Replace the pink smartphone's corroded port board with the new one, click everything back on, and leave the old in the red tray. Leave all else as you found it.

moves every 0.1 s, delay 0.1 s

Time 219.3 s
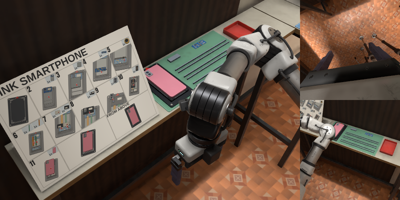C547 R531666350500600501581500559110e578630422

hold
B502498500
B506492500
B512483500
B519475500
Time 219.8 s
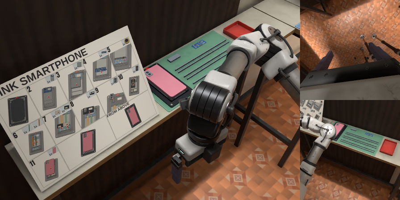C547 R531666353500600501581499559110e579630425

B524468500
B527463500
B529461500
B530460500
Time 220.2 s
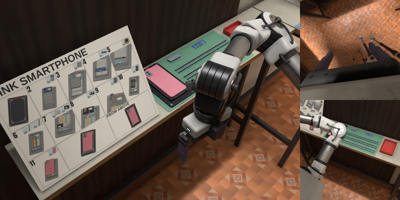C547 R537666370500600501581500559110e585630442

B529461500
B526464500
B522470500
B517477500
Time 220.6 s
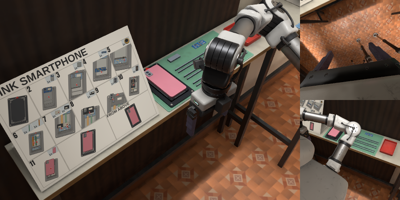C547 R543666388500600500581500559110e590630460

B512485500
hold
hold
hold
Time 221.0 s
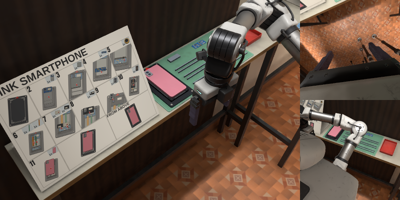C547 R544666393500600500581500559110e592630465

hold
hold
hold
hold
R498495506500500500478
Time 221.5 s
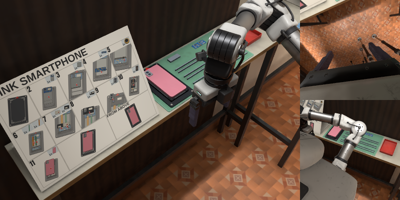C547 R544666392500600501581500559110e591630465

R494491514500499500500
R489490528
R484492539500498500500
R482494546500498500500e518500511
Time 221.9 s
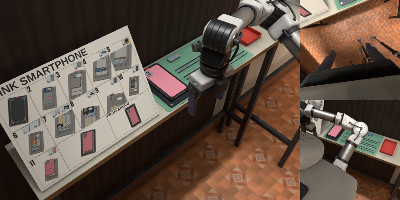C547 R540662403500600500580500560088e595631467

R481496547500498500500e520493508
R481499547500498500500e516497507
R481502546500498500500
R481506546
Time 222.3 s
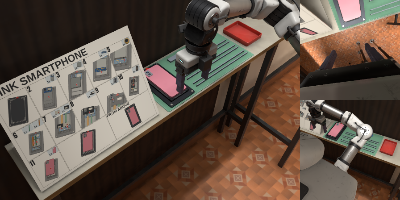C547 R532662422501600500578500562088e601631471

R481509546501498501500e509502505
R482513546501498501500e509496503
R482514546501498500500e506500503
R483517543500498500500
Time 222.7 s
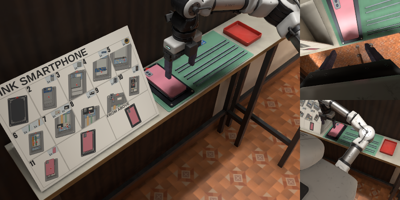C547 R524666441500600500577500564088e604632473

R485518538
R489517527
R493515516501499501500
R496511507
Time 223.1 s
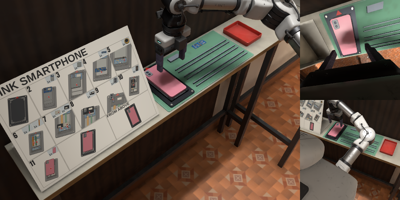C547 R520673452500600500575500566088e603636474

R499507503
R500504500
hold
hold
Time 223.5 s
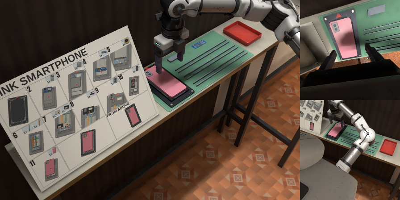C547 R519675453500600500575500566088e604637474

hold
R496514498
R491528497
R489534496500500499500
R491529497
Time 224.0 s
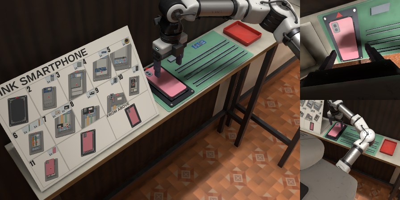C547 R517682452500600500575500566088e601641474

R495520497
R498513499
R499507500
R500505500
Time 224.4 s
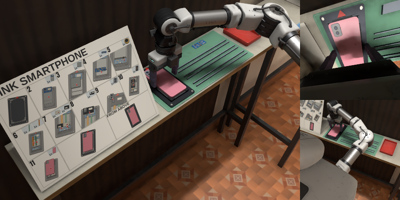C547 R515690451501600500575499566088e600644475

hold
hold
hold
R500500501500500500478
hold
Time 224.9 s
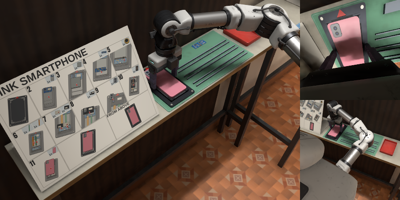C547 R515691451501600500575499566088e600645475

R500500500
hold
hold
hold
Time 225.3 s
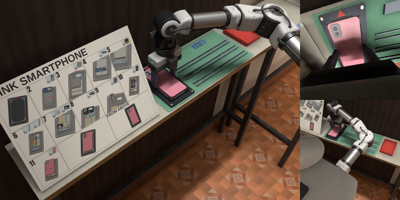C547 R515691452500600500575499566073e600645475

hold
R500500500500500500490
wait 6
R500497500
R500495500
R500491500
R502490500
R507492504
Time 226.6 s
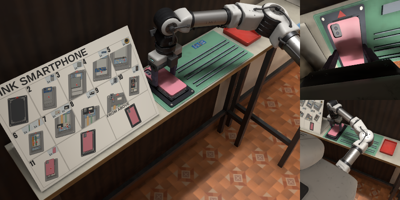C547 R515688452500600500575499566073e600643474

R515493511
R529493523
R542494532
R550496537
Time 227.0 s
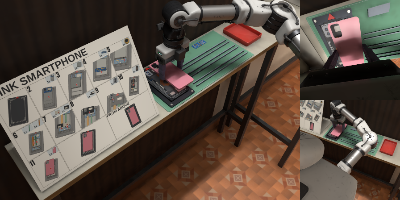C547 R526686460500600500575500566073e612642479

R551497537
R550498537e554488506
R550499537e555489503
R551501537e553496501
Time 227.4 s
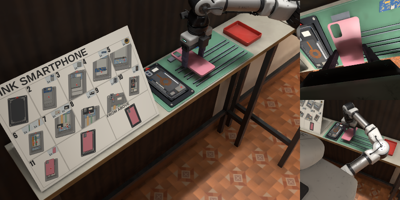C547 R547685475500600500575500566073e635640483

R550503537
R550504538
R549505537
R546506534
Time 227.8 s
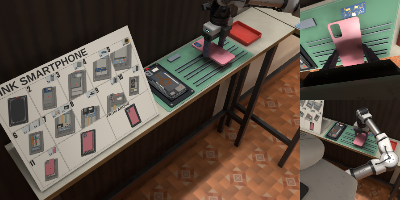C547 R567686490500600500575500566073e655643482

R541507530
R530508522
R519508513
R508507506
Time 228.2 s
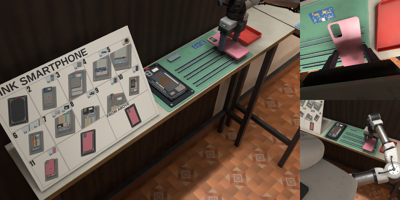C547 R580689500500600500575500566073e666646480

R502506502
R500504500
hold
hold
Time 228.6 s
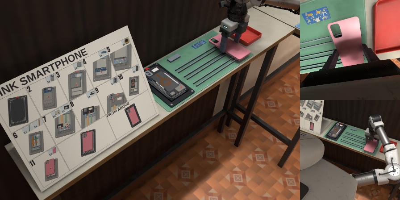C547 R581691500501600500575499566073e667647480

hold
R499502500
R499504499
R499504499
R500503500
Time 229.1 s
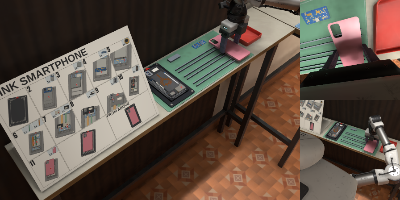C547 R581692500501600500575499566073e667647480

R500502500
R500501500500500500514
R500500500500500500510
R500500500
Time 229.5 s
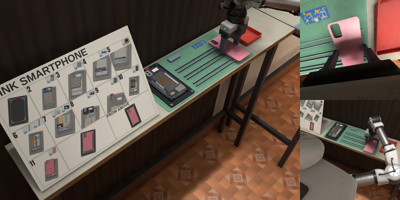C547 R581693500501600500575499566073e667647480

hold
hold
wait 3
R500495500
R499490499
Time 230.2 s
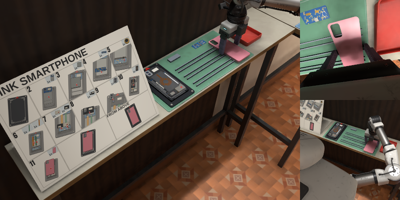C547 R581692500501600500575499566083e667647480

R493488495
R485491489500500500474
R471492478
R458492468
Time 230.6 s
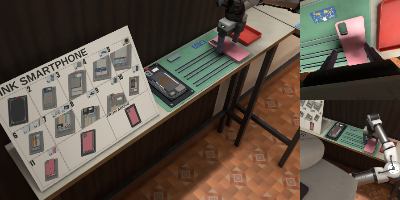C547 R577688497501600500575500566083e664645481

R451492462
R450494462
R450496462
R450497462
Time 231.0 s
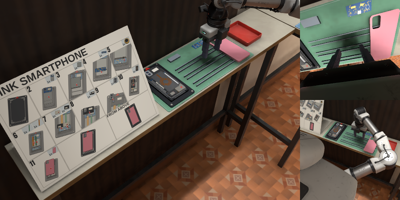C547 R555685480501600500575499566057e642641483

R451498462
R451500463
R451501463
R451502463
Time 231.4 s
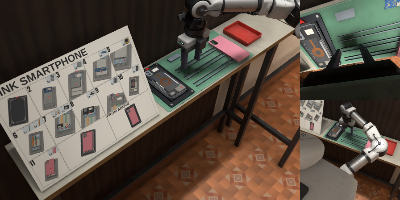C547 R534685465501600500575499566057e621639480

R455504465
R461505469
R471506478
R482507486
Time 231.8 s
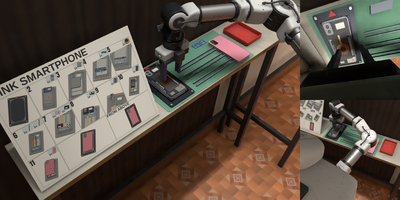C547 R518687452501600500575499566057e603639475

R492508494
R498508498
R500507500
R500505501500500500488
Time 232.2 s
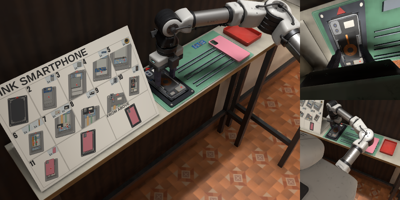C547 R516690450501600500575499566057e601641474

hold
hold
hold
hold
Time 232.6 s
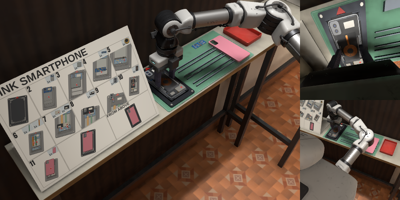C547 R516691450500600500575500566050e601641474

hold
hold
R500501500500500500495
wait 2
R500498500
R501494501
R507492504
R515492508
